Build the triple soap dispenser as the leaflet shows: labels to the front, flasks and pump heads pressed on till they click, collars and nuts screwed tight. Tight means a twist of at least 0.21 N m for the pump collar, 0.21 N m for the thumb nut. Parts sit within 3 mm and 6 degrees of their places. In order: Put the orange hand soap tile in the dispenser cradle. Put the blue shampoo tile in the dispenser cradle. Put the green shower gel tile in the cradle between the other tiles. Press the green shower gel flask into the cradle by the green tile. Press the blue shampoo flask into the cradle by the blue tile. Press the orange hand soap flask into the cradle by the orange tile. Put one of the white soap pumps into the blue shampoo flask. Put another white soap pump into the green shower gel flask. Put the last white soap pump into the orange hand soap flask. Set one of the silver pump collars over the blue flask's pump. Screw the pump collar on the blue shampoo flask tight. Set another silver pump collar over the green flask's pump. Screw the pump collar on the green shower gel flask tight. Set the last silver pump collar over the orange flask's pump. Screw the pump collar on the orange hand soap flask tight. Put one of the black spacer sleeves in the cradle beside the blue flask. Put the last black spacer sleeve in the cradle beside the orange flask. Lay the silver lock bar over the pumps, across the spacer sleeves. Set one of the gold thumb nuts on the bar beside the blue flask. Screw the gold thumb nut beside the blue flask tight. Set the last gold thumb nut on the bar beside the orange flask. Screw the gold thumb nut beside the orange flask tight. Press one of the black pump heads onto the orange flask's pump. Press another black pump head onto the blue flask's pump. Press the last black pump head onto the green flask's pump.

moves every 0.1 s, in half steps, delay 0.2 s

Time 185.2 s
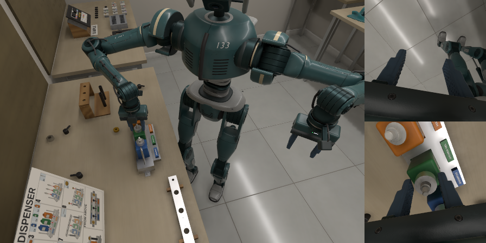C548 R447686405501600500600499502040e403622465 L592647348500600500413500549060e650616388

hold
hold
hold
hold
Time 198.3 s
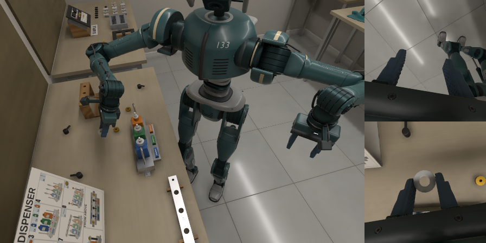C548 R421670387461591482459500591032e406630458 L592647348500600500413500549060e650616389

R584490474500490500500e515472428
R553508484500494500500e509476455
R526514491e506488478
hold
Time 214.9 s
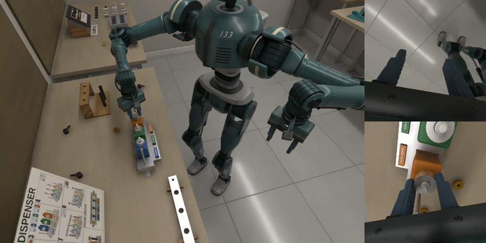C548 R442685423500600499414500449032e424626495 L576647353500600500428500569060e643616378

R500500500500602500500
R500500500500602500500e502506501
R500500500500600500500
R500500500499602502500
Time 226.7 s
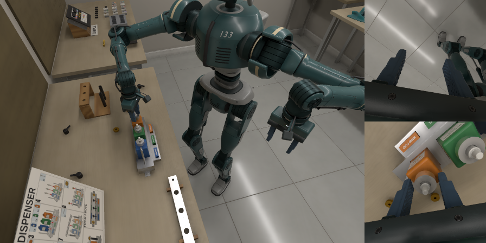C548 R442685423500600499501499400040e423622495 L576647353500600500428500569060e643616378

R500500500500402500500
R500500500500422500500
R500500500500452500500
R500500500500480500500
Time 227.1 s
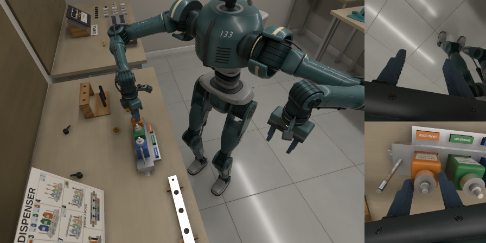C548 R442685423500600499566499425040e423621495 L576647353500600500428500569060e643616378

hold
hold
R500500500500500500490
hold
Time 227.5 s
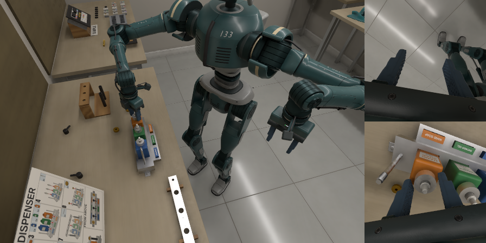C548 R442685423500600499573499431040e423621495 L576647353500600500428500569060e643616378

hold
hold
R500500500500504500500
R500502500500526500500
R500502500500552500500e500502500
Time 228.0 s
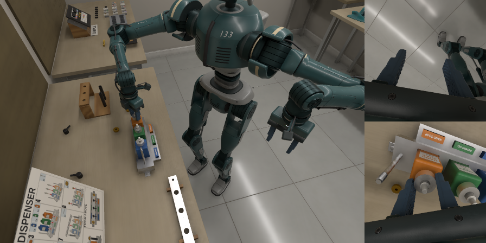C548 R442685422500600499572499431032e423621495 L576647353500600500428500569060e643616378

R500504500500576500500
R500504500500592500500
R500504500500600500500
R500504500500602500500e501506503
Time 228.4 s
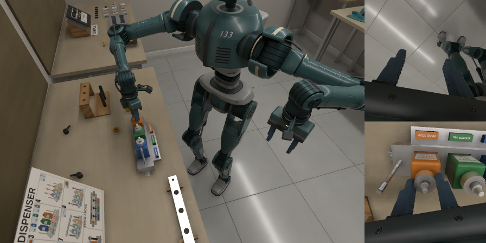C548 R442685423500600499537499407032e423622495 L576647353500600500428500569060e643616378

R500504500500602500500
R500504500500604500500
R501504498500604500500
R501504498500602500500
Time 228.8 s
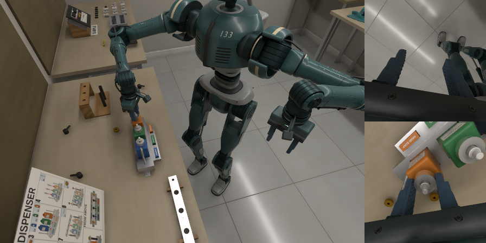C548 R442685423500600499464499407032e423624495 L576647353500600500428500569060e643616378

R501504498500600500500e502508501
R501504498500602500500
R501504498500602500500
R501504498500602500500
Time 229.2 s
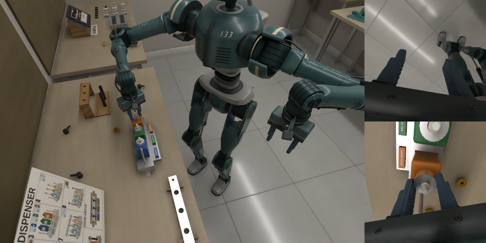C548 R442685423500600500410500457032e424626495 L576647353500600500428500569060e643616378

R501504498500602500500
R501504498500602500500e502508501
R501504498499602502500
R499504497499604502500
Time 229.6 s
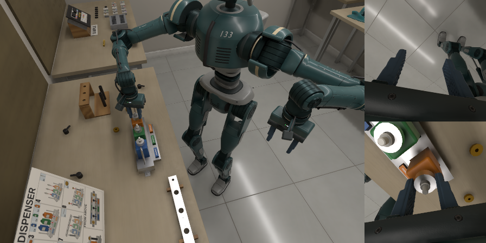C548 R442685423500600500405501530032e425629495 L576647353500600500428500569060e643616378

R499504497498602499500
R499504497498600499500
R501504498500602500500
R501504498500604500500e504510500
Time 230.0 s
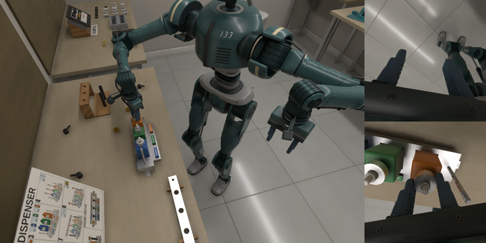C548 R442685423500600499451501587032e425632496 L576647353500600500428500569060e643616378

R500504500500602500500
R500504500500602500500
R500504500500602500500
R500504500500598500500
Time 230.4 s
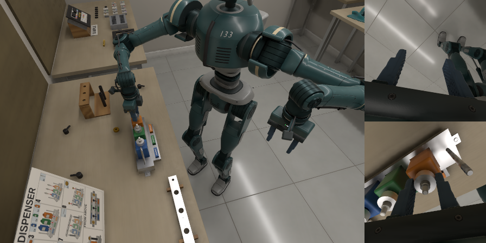C548 R442686423500600499525501597032e427634496 L576647353500600500428500569060e643616378

R500504500500582500500e504512500
R500504500500560500500
R500504500500532500500
hold
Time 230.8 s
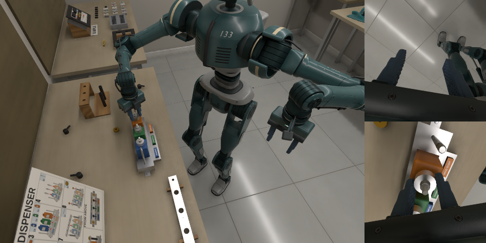C548 R442686423500600499578500562032e428637496 L576647353500600500428500569060e643616378

hold
R500502500500500500508
hold
hold
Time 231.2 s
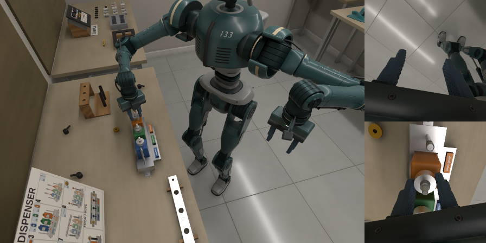C548 R442686423500600499584500555032e428637496 L576647353500600500428500569060e643616378

hold
R500500500500494500500
R500500500500472500500
R500500500500444500500
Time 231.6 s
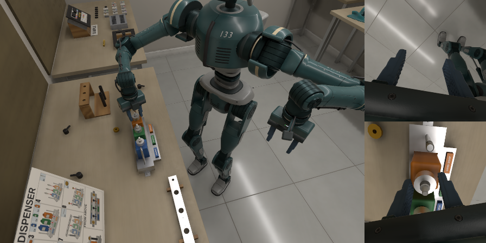C548 R442686423500600499583500555040e428638496 L576647353500600500428500569060e643616378

R500500500500416500500
R500500500500396500500e492480498
R500500500500388500500
R498500499500386500500
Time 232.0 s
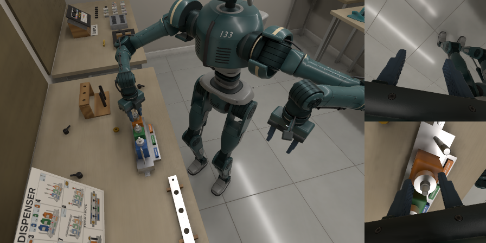C548 R442686423500600499549501587040e427635496 L576647353500600500428500569060e643616378

R500500500500386500500
R500500500500388500500
R500500500500386500500e494480499
R500500500500386500500
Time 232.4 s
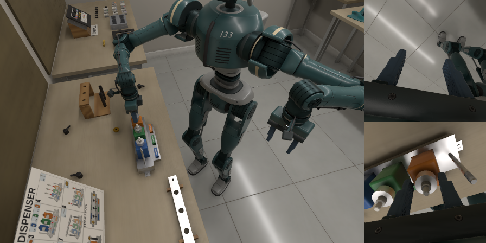C548 R442686423500600499468501595040e426632496 L576647353500600500428500569060e643616378

R500500500500386500500
R500500500500386500500
R500500500500388500500
R500500500500388500500e496484495
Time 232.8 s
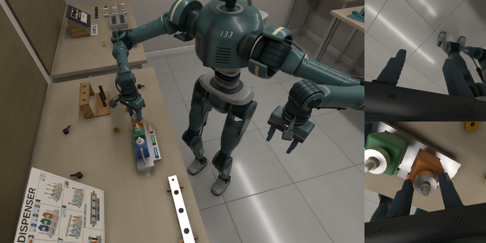C548 R442686422500600499408501538040e425629495 L576647353500600500428500569060e643616378

R500500500500386500500
R500500500500386500500
R499500502500386500500
R499500502500386500500
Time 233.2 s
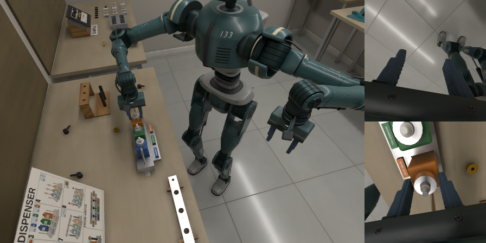C548 R442686422500600499410500457040e424626495 L576647353500600500428500569060e643616378

R500500500500386500500e497484498
R500500500502386501500
R498500499500386500500
R500500500500386500500
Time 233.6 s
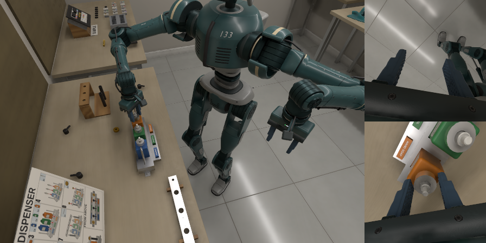C548 R442686423500600499472499404040e423623495 L576647353500600500428500569060e643616378

R500500500500388500500
R500500500500386500500e497486496
R500500500500386500500
R500500500500390500500
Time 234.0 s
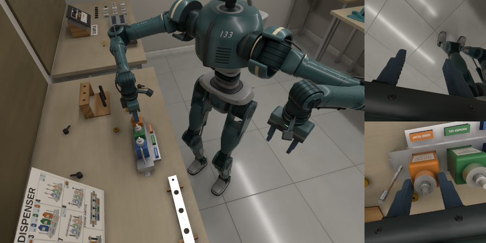C548 R442686423500600499553499415040e423621494 L576647353500600500428500569060e643616378

R500500500500410500500
R500500500500434500500
R500500500500464500500
hold
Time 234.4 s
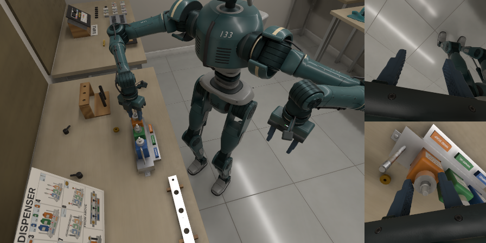C548 R442686423500600499596500471040e423620494 L576647353500600500428500569060e643616378

hold
R500500500500500500490
hold
hold
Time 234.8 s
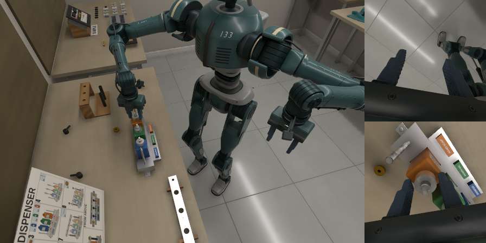C548 R442686422500600499598500481040e423620494 L576647353500600500428500569060e643616378

hold
R500500500500504500493
R500500500500522500500
R500500500500544500500
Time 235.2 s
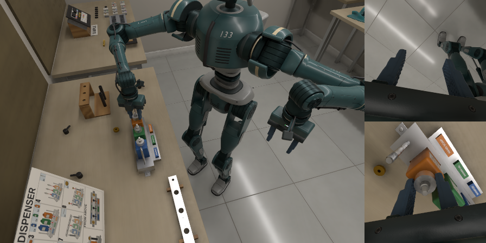C548 R442686422500600499598500481032e423620494 L576647353500600500428500569060e643616378

R500500500500566500500e500500500
R500500500500582500500
R500500500500590500500
R500500500500590500500
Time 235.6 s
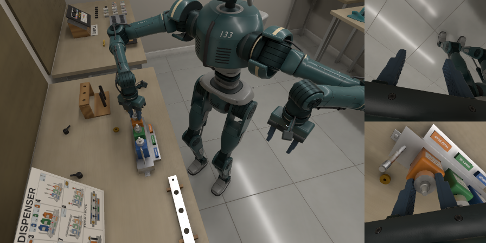C548 R442686422500600499584499446031e423620494 L576647353500600500428500569060e643616378

R500500500500588500500
R500500500500588500500
R500500500500578500500e500502504
R500500500500568500500
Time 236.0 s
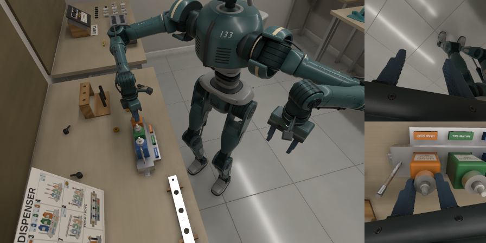C548 R442686423500600499534499406031e423623495 L576647353500600500428500569060e643616378

R500500500500558500500
R500500500500546500500
R500500500500526500500
hold
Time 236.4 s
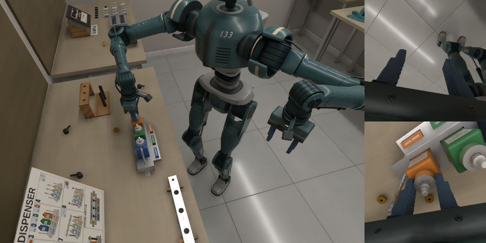C548 R442686423500600499486499401031e423624495 L576647353500600500428500569060e643616378

hold
R500500500500516500500
R500500500500530500500
R500500500500534500500
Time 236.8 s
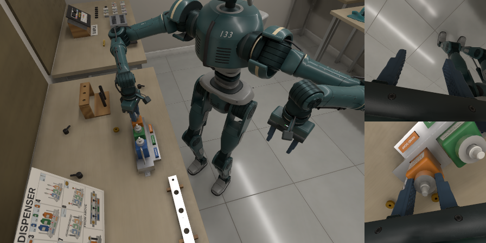C548 R442686423500600499478500402031e423624495 L576647353500600500428500569060e643616378

R501500498500530500500
R501500498499524502500
R500500500499518502500
R501500498500510500500
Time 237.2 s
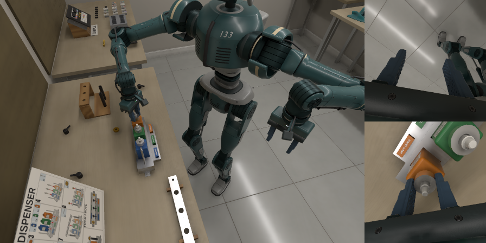C548 R442686423500600499456500410031e424625495 L576647353500600500428500569060e643616378

hold
hold
R501500498498516499500
R501500498498530499500
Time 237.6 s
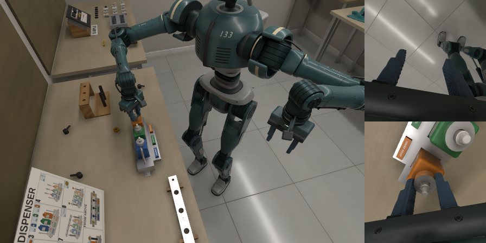C548 R442686423500600499450500413031e424625495 L576647353500600500428500569060e643616378

R501500498498534499500
R501500498500530500500
R501500498500524500500e499498502
R501500498500520500500
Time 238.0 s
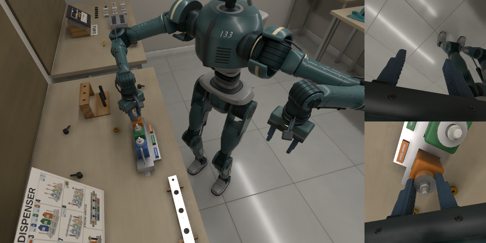C548 R442686423500600499434500425031e424626495 L576647353500600500428500569060e643616378

hold
hold
hold
R501500498498516499500
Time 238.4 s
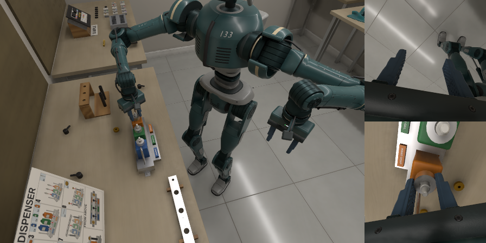C548 R442686423500600499426500433031e424626495 L576647353500600500428500569060e643616378

R501500498498532499500
R501500498500534500500
R501500498500528500500
R501500498500524500500
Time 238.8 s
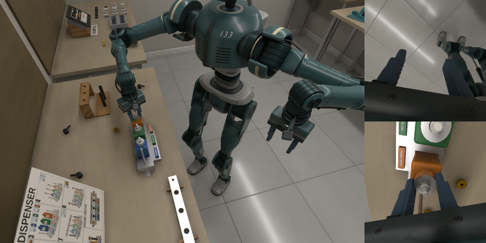C548 R442686423500600499417500445031e424626495 L576647353500600500428500569060e643616378

R501500498500520500500
hold
hold
hold
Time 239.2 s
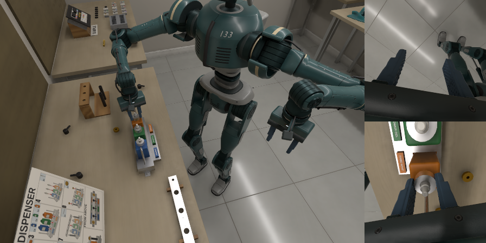C548 R442686423500600499409500459031e424627495 L576647353500600500428500569060e643616378

R501500498500516500500
R501500498500532500500
R501502498498534499500
R501502498498530499500
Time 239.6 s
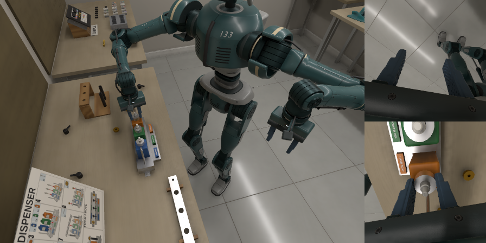C548 R442686423500600500406500467031e424627495 L576647353500600500428500569060e643616378

R501500498500524500500e498494499
R501500498500518500500
R501500498500510500500
hold
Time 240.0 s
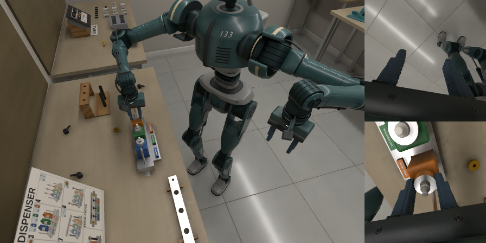C548 R442686423500600499401500486031e424627495 L576647353500600500428500569060e643616378

hold
R500502500500516500500
R500502500500532500500
R500502500500534500500
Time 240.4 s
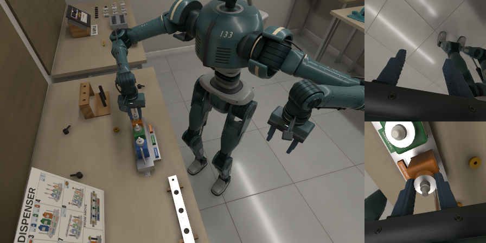C548 R442686422500600499400500490031e424627495 L576647353500600500428500569060e643616378

R498502499500530500500
R500502500500524500500
R500502500500518500500
R500502500499510502500
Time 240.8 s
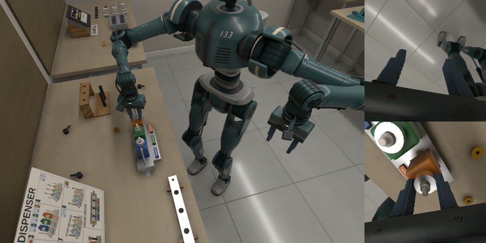C548 R442686422500600499401501514031e424628495 L576647353500600500428500569060e643616378

R500502500500504500500
hold
hold
R500502500500516500500
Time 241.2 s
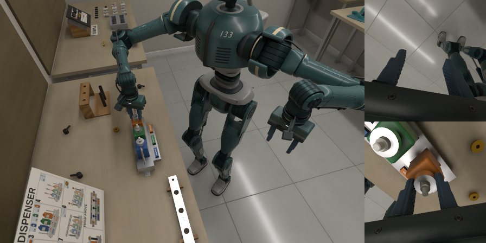C548 R442686422500600499402500521031e424628495 L576647353500600500428500569060e643616378

R500502500500530500500
R500502500500534500500
R500502500500530500500
R500502500500524500500
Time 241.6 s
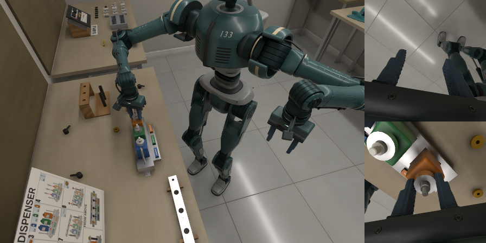C548 R442686423500600499406500534031e425629495 L576647353500600500428500569060e643616378

R500502500500520500500
hold
R500502500500504500500
hold
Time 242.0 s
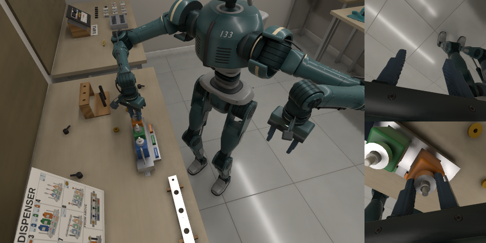C548 R442686423500600499413501550031e425630496 L576647353500600500428500569060e643616378

hold
R500502500500516500500
R500502500500530500500
R500502500500532500500
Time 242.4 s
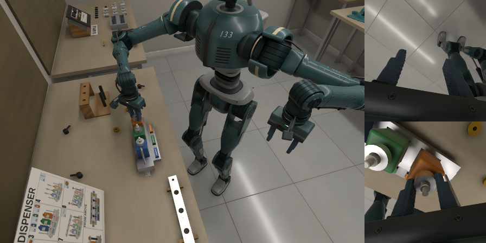C548 R442686423500600499414500551031e425630496 L576647353500600500428500569060e643616378

R500502500500530500500
R500502500500526500500
R500502500500520500500
hold
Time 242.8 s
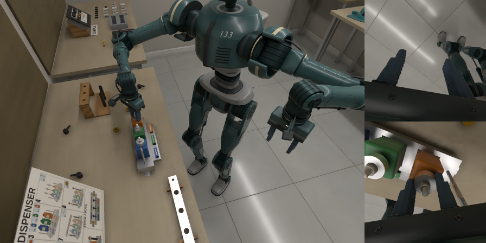C548 R442686423500600499428501570031e425631496 L576647353500600500428500569060e643616378

R498502499500504500500
hold
hold
R500502500500516500500
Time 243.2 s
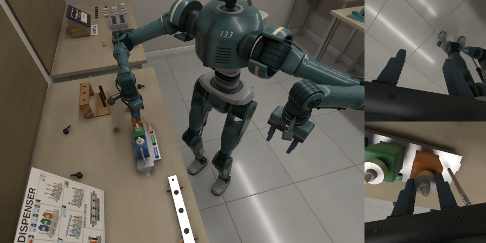C548 R442686423500600499433501575031e425631496 L576647353500600500428500569060e643616378

R500502500500530500500e499498502
R500502500500532500500
R500502500500528500500
R501502498500526500500
